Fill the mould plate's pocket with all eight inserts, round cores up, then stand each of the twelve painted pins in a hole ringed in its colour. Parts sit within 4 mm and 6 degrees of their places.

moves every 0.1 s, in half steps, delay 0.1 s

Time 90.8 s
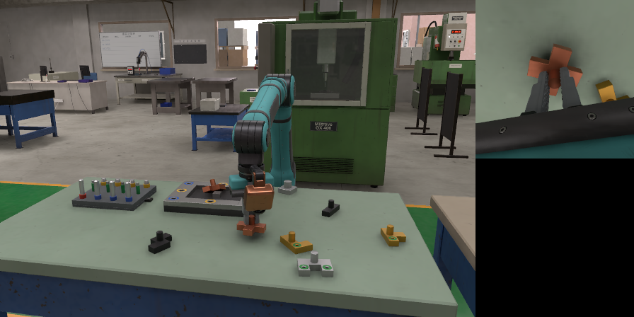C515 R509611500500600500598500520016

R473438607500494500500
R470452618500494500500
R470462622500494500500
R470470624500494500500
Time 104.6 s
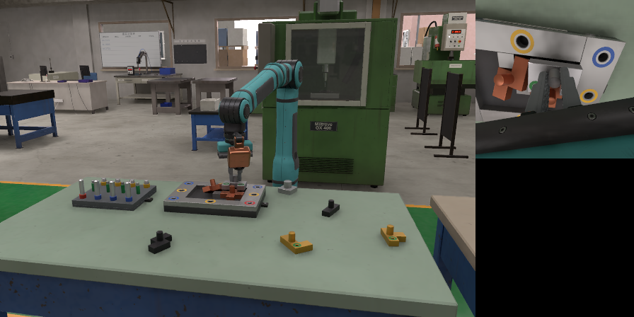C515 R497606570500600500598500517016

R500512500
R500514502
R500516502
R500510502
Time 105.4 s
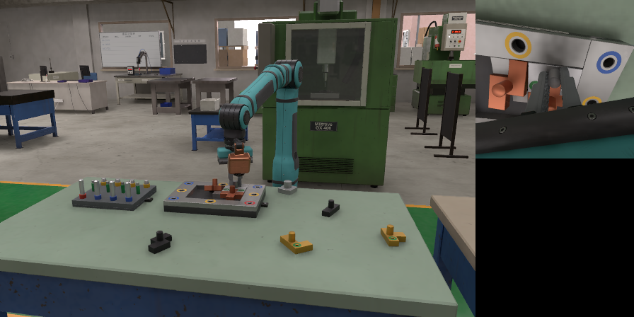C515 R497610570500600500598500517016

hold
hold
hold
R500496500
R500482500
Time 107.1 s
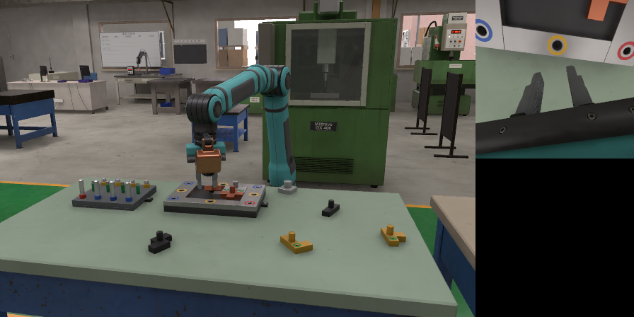C515 R475598530500600501598499517033

R438504383
R437508383
R436512383
R437516385
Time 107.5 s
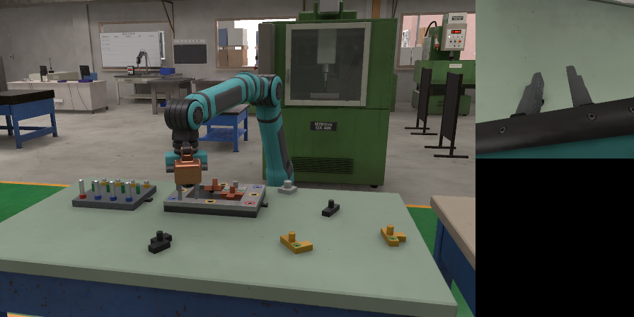C515 R464599509500600501598499517033

R439518388
R447522399
R454526417
R469528444
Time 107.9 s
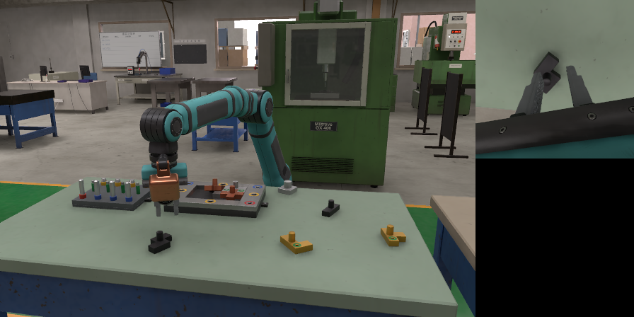C515 R454603490500600501598499517033

R482526466
hold
R499506496
hold
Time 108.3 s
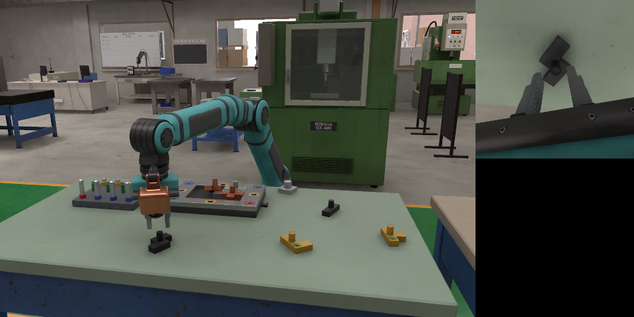C515 R450608484500600500598500517033

hold
R502510502
R504524503
R504534503
R504536503
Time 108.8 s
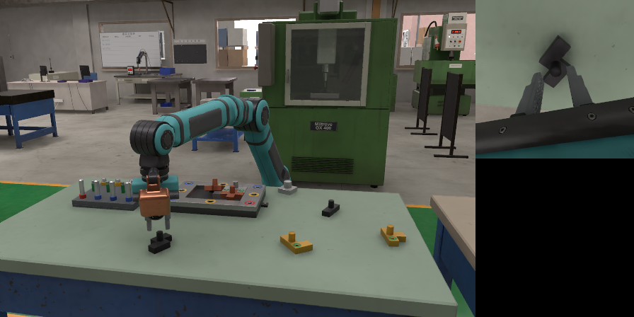C515 R450610484500600500598500517033

R502526502
R502518502
hold
R502502500
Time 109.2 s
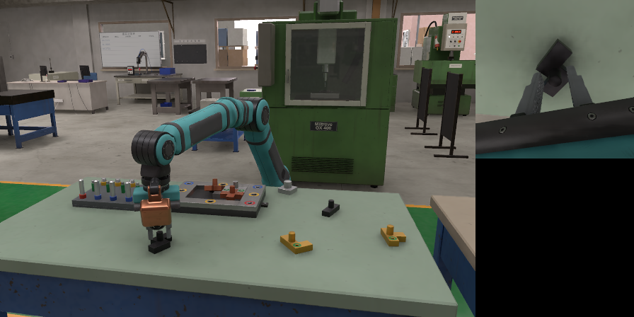C515 R450615484500600500598500517033

hold
hold
hold
R500496502500500500477
hold
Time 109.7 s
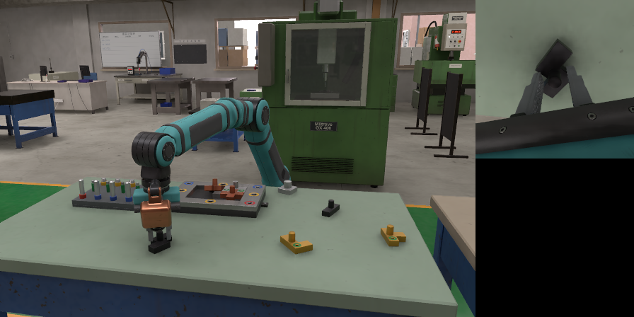C515 R450616484500600500598500517033

hold
R502498502
hold
hold
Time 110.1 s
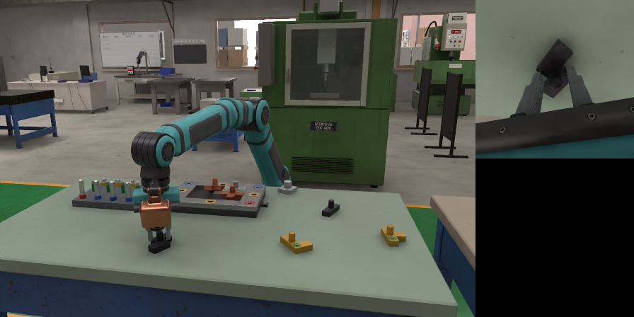C515 R450616484500600500598500517030

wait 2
R502494502
R503482505
R506466509500504500500
R515446531500512500500
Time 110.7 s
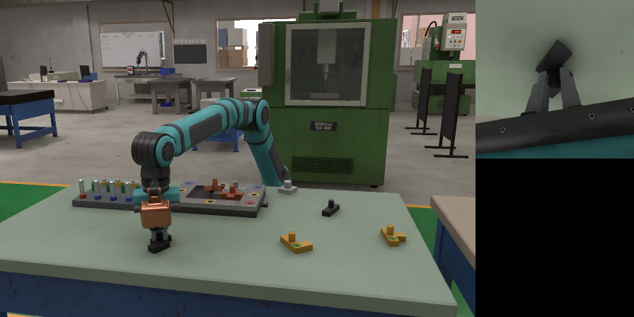C515 R450616484500600500598500517016

R525436555498520502500
R538434583498532502500
R547442600500542500500
R551454610500548500500
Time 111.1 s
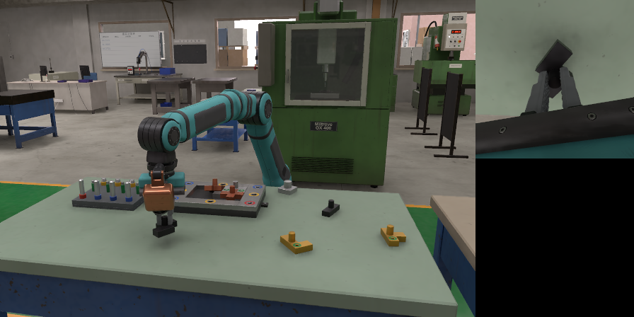C515 R454607492500600500600500507016

R552464614500550500500
R553470616500550500500
R553474617500550500500
R552478617502550500500
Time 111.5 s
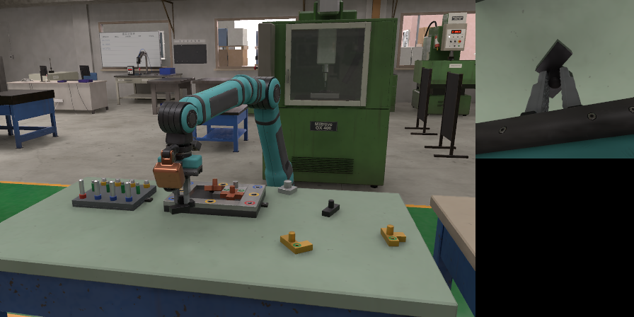C515 R463600511500600500597500477016

R552482618502550499500
R555486618500550500500
R553490614500550500500
R547492602500548500500
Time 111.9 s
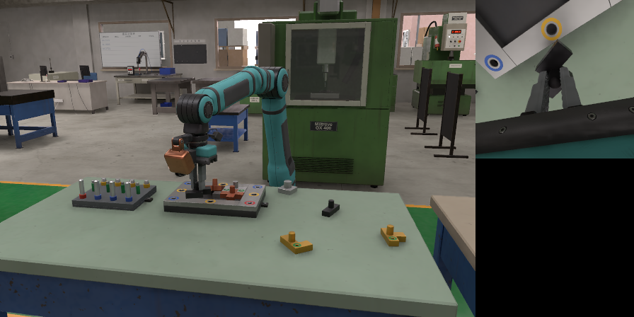C515 R472598532500600500586500448016

R540496587502542499500
R530502564500532500500
R519504543500522500500
R510502524
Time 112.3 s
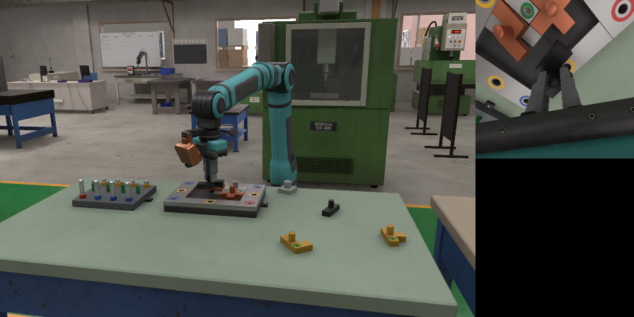C515 R479598548500600500569500428016

hold
hold
hold
R502504501
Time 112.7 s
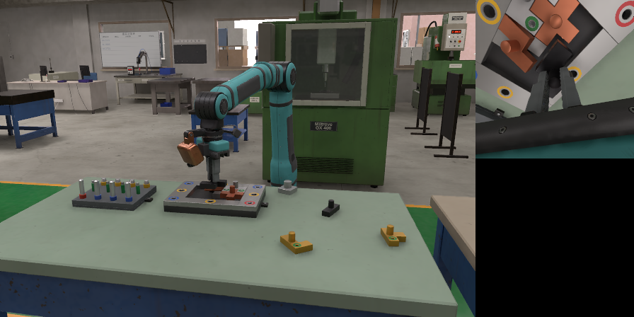C515 R480599550500600500565500424016

R503514503
R503524503
R502528501
R502526501
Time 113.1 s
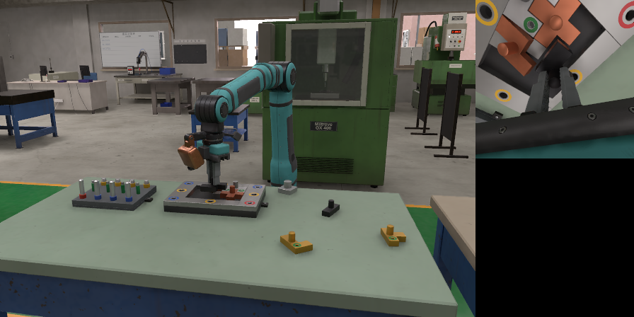C515 R481602551500600500566500424016

R502520501
R500514503
R500510503
R500512503
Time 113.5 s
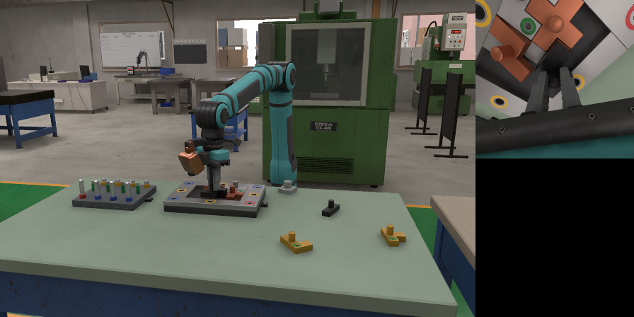C515 R480606551500600500566500425016

R502512501
R502514501
R502512501
R502508501
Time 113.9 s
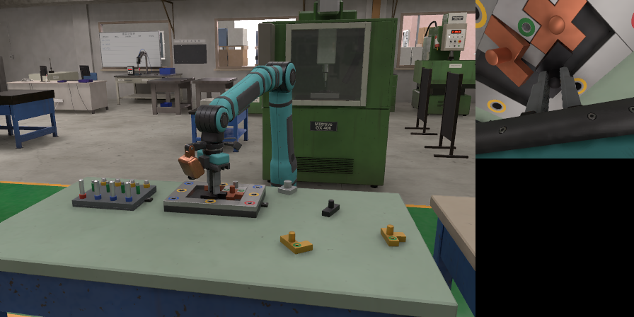C515 R480609551500600500566500425016

R502504501
hold
hold
hold
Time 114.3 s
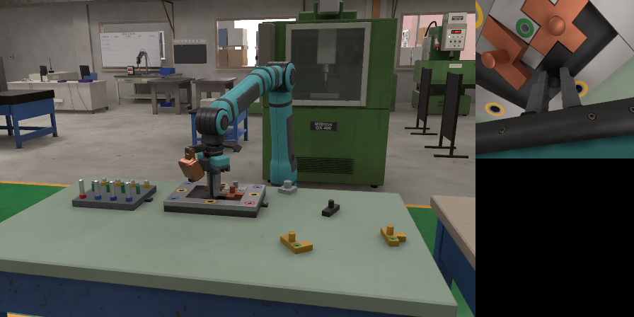C515 R481611551500600500566500425016

R502498501500500500518
hold
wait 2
R499496502
R500482503
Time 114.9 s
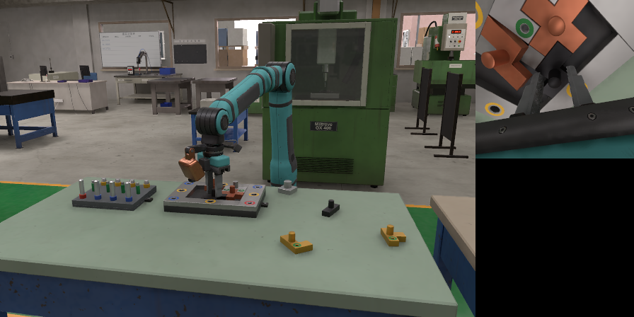C515 R481611551500600500566500425034

R503466500
R511442491
R521430476
R541436450
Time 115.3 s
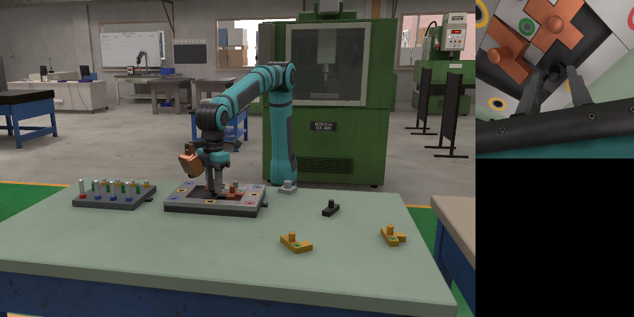C515 R481606550500600500566500425034

R560452425
R573470407
R578480401
R580488402
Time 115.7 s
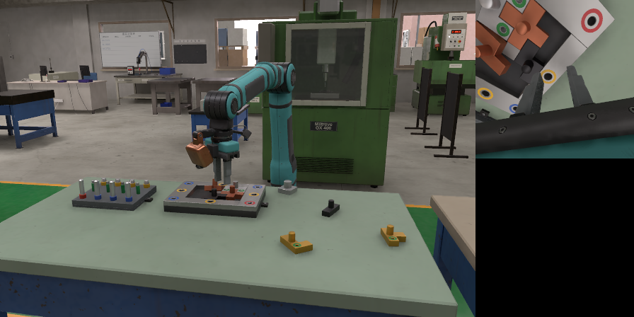C515 R490597539500600500566500425034

R580492402
R580496402
R578500401
R580502402
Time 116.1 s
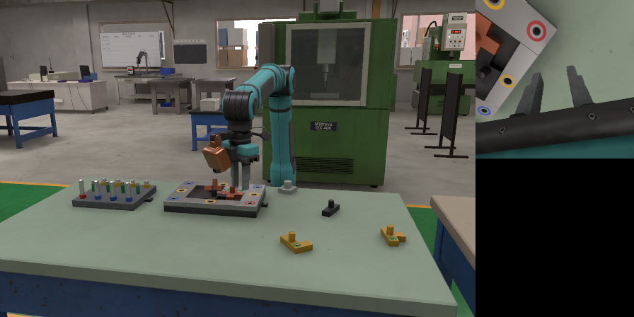C515 R503595521500600500566500425034

R578506401
R578510404
R577516403
R577522405
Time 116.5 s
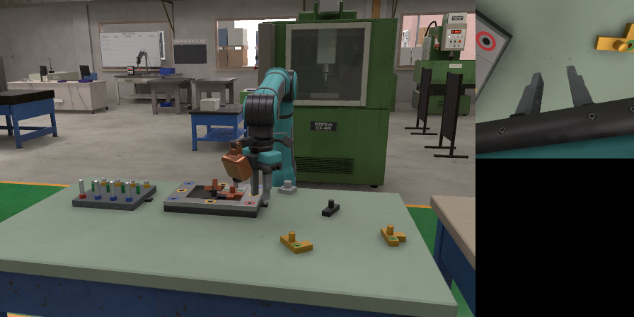C515 R517596503500600500566500425034

R572528409
R561534423
R550536440
R531534461
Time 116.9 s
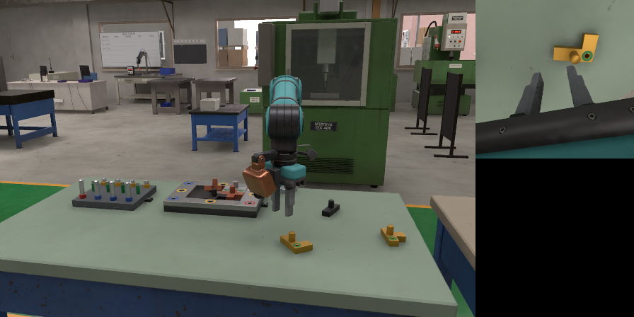C515 R530602487500600500566500425034

R517528480
R507518492
hold
hold
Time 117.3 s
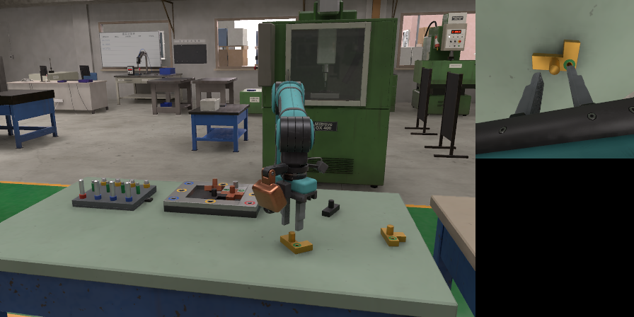C515 R534607481500600500566500425034

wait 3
R497496503
R496496505
hold
hold
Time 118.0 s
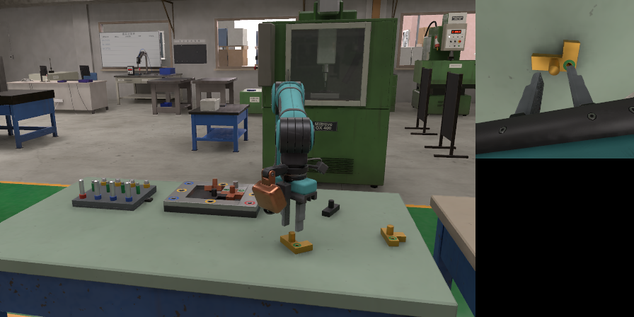C515 R534608481500600500566500425034

hold
R500512503
R500524503
R500536503
R500534503
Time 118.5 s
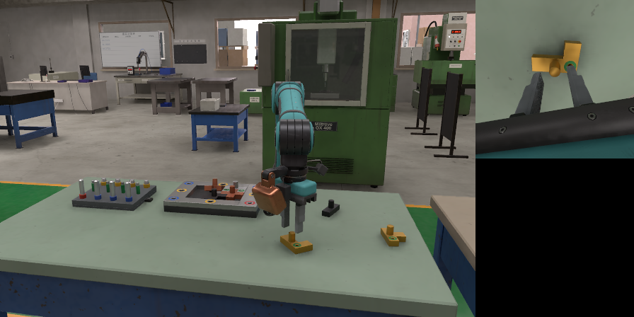C515 R534610482500600500566500425034

R500528503
R500518503
R499508502
hold
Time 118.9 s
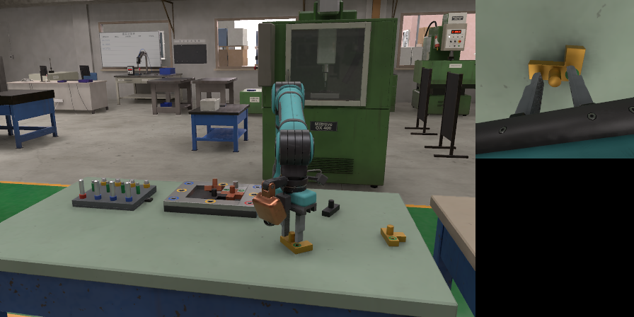C515 R534615482500600500566500425034

hold
hold
R497496503500500500477
hold
hold
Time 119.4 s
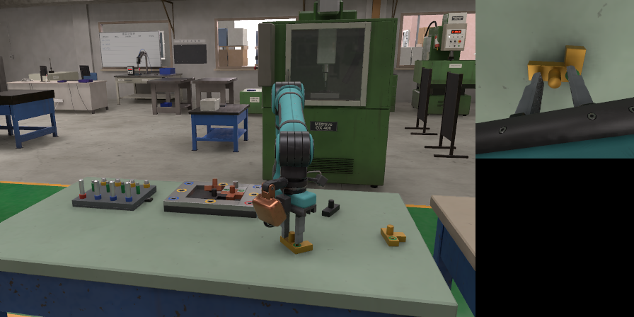C515 R534616482500600500566500425026

hold
R499488504
R498474506
R487454521500494500500
R473438543500486500500
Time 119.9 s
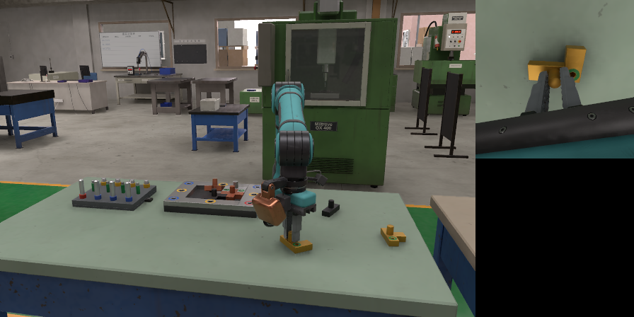C515 R534615482500600500566500425016

R455434569500474500500
R441440590499464499500
R432450601499458499500
R429460607500456500500
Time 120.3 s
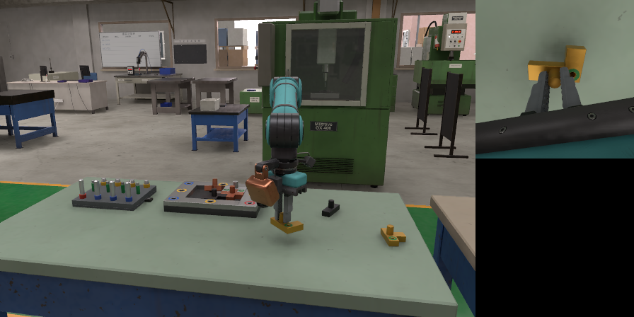C515 R528605492500600500575500434016

R428468610500454500500
R429472610500454500500
R427476610500454500500
R426480610501454502500
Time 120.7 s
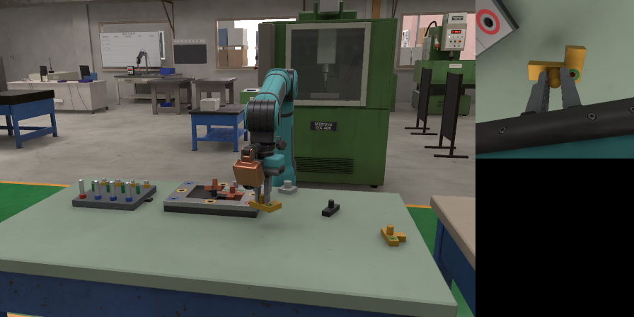C515 R515600510500600500590499457016

R426484613501452502500
R428488612500452500500
R432492606500454500500
R441496592500458500500
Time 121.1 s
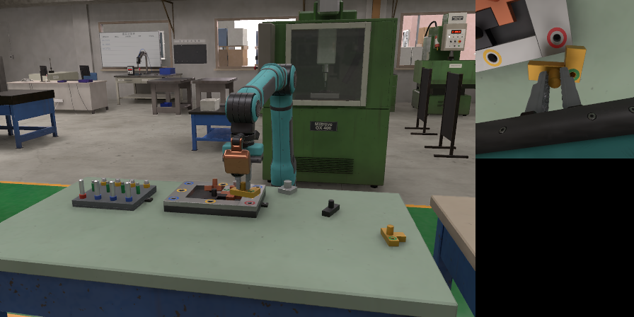C515 R502597530500600500599500485016

R454500572502466500500
R467502551502476500500
R479502531500486500500
hold
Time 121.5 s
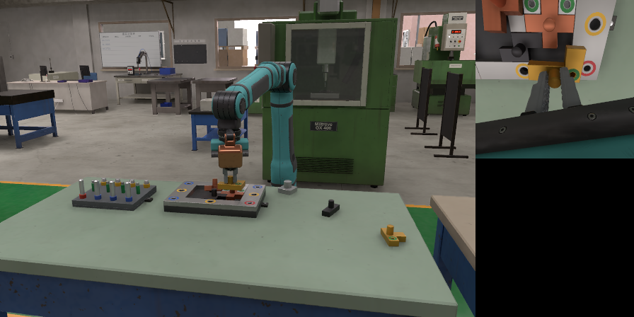C515 R493598543500600500600500507016

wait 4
R502496502
hold
R504496500
hold
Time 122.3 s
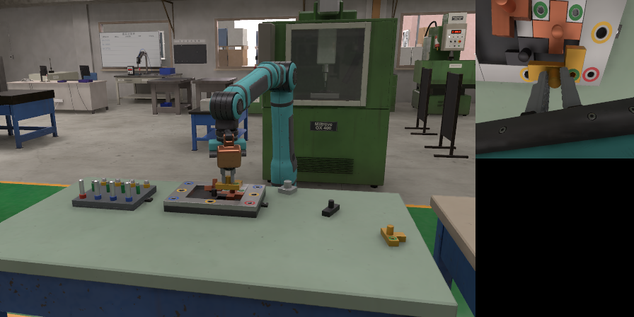C515 R492598545500600500600500510016

R502496500
hold
hold
R500506504502498500500
R500516504
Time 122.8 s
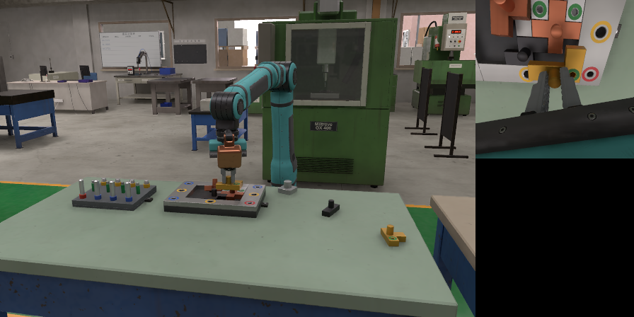C515 R492598545500600500600500510016

R500526502
R502526502
R502524502
R502520502
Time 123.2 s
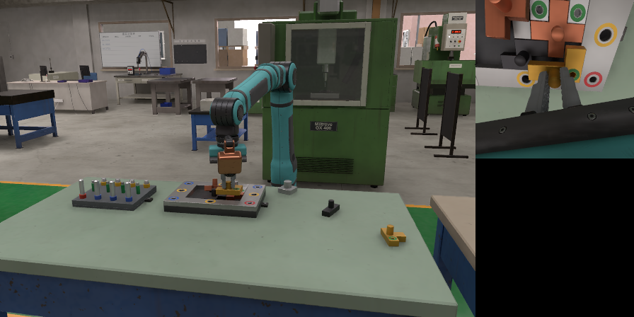C515 R492603545500600501599500510016

R500514502
R500512502
R500510502
R502512502
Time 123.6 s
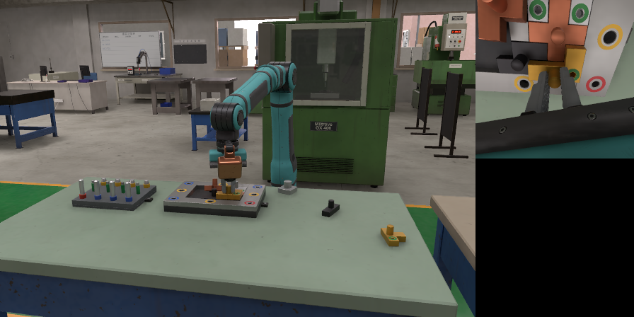C515 R492607545500600501599500510016

R502514502
R502512502
R500508502
R500504502
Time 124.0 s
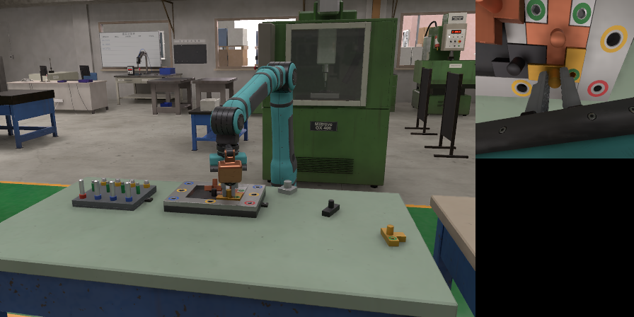C515 R492610545500600501599500510016

hold
hold
hold
R502498500498500500518
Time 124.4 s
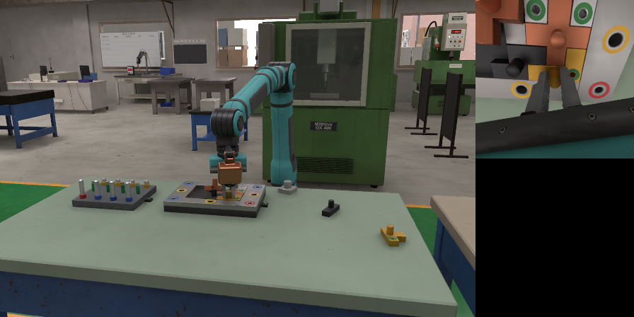C515 R492610545500600501599500510016

hold
hold
R500498502
R500496502
R500482502
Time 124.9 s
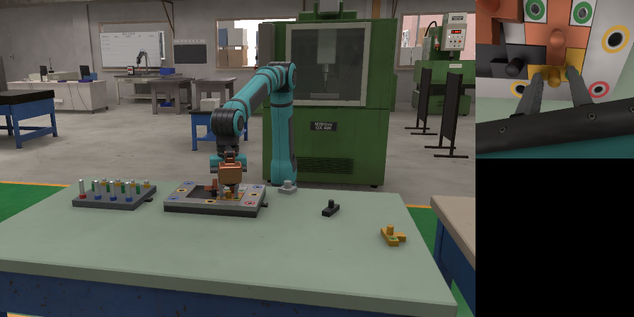C515 R492610545500600500599500510034

R504462500
R519442492
R540430482
R572440465
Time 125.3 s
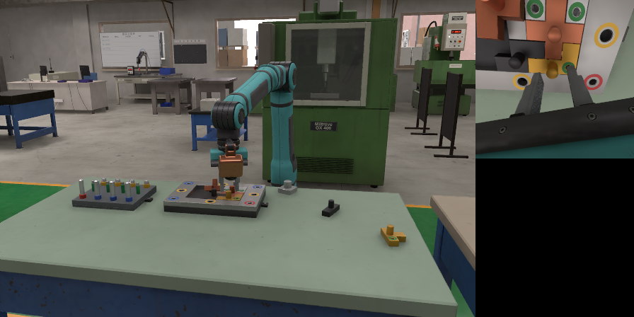C515 R494604544500600500599500510034

R598456452
R615472444
R621482440
R621486440500500500500
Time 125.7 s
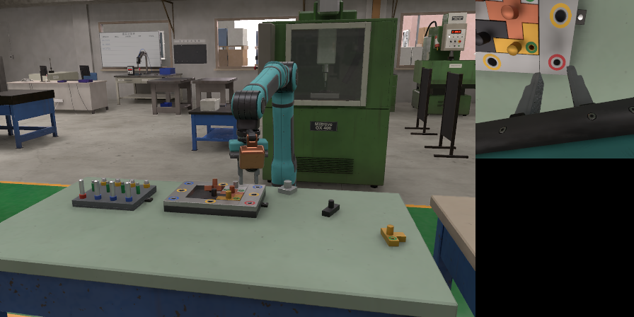C515 R510596536500600500599500510034

R621490440
R621494440
R621498440
R621498440
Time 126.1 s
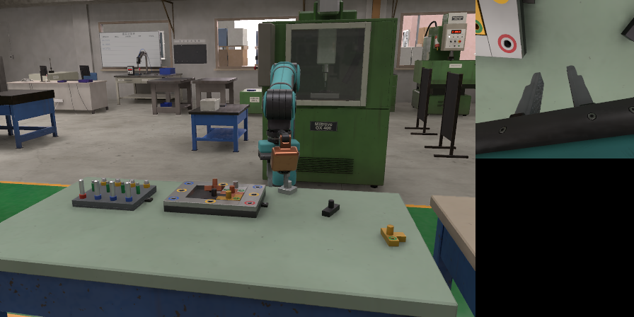C515 R531595525499600500599501510034

R621500440
R621502440
R621504440
R621506442
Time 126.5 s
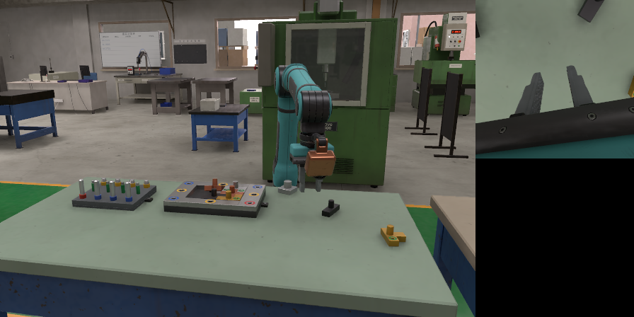C515 R553596514499600500599501510034

R619508442
R619512442
R617516442
R617520442
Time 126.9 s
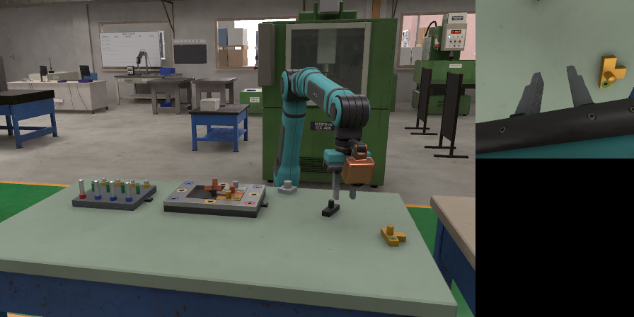C515 R574598503499600500599501510034

R613524444
R600530450
R583534461
R555534474
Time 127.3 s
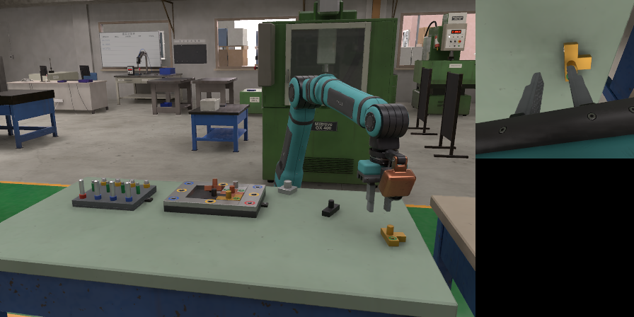C515 R593603493499600500599501511034

R532528485
R513518495
hold
hold
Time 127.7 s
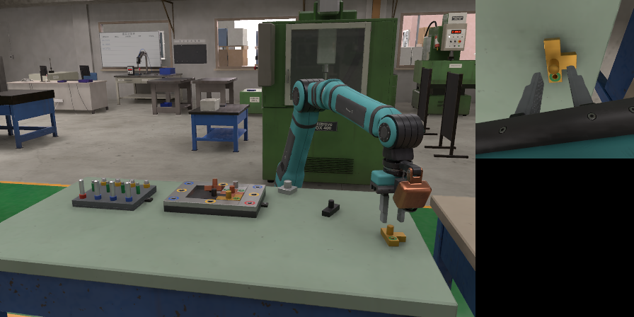C515 R599608490500600500599500510034

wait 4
R498498504
hold
hold
R498496502
hold
hold
R498508504
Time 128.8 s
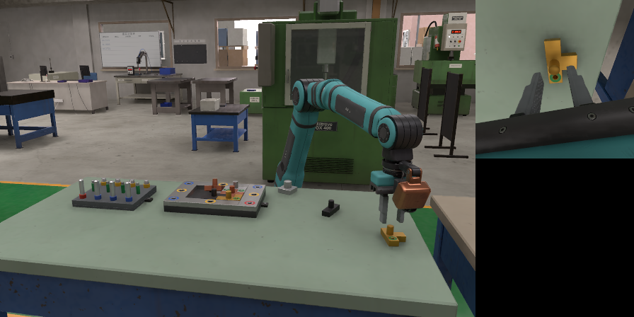C515 R599608490500600500599500510034

R497522506
R497532506
R498534504
R498526504
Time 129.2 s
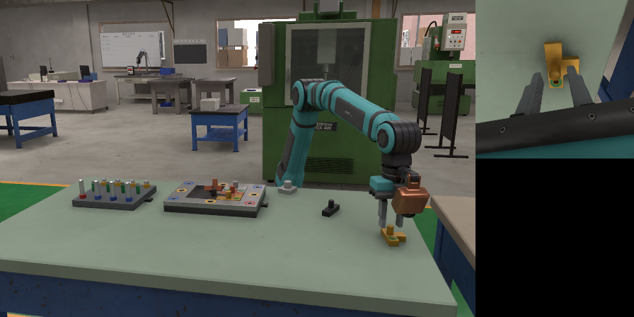C515 R599612491500600500599500510034

R498518502
R500508502
R500502502
hold
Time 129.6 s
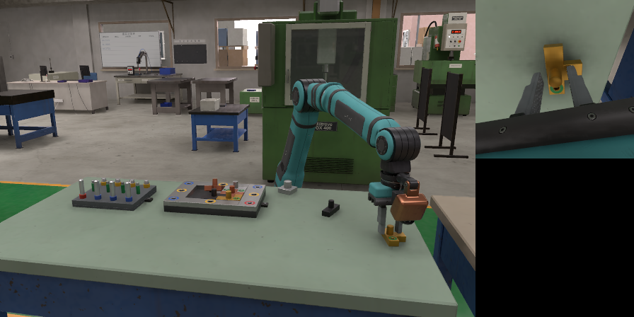C515 R599616491500600500599500510034

hold
R498496504500500500477
hold
hold
R500498502
